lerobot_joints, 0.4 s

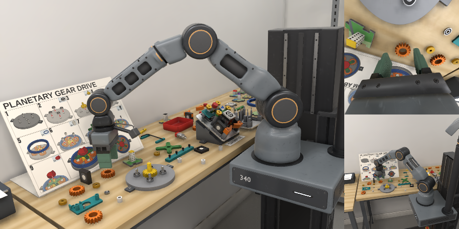R joints 49 41 83 0 56 9, 406 -405 55, -1 0 -100, 85 52 -1, 53. Torso joints 475. Base. Camera 1006 365 482, -74 -61 -29, -62 78 -7
{"j1.pos": 49.4, "j2.pos": 41.3, "j3.pos": 82.6, "j4.pos": -0.5, "j5.pos": 56.3, "j6.pos": 9.5, "grip.pos": 57, "t1.pos": 475.3, "forward.pos": 0.0, "left.pos": 0.0, "turn_left.pos": 0.0}

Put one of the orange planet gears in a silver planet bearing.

{"j1.pos": 49.3, "j2.pos": 43.1, "j3.pos": 82.6, "j4.pos": -0.5, "j5.pos": 54.5, "j6.pos": 6.0, "grip.pos": 57, "t1.pos": 475.3, "forward.pos": 0.0, "left.pos": 0.0, "turn_left.pos": 0.0}
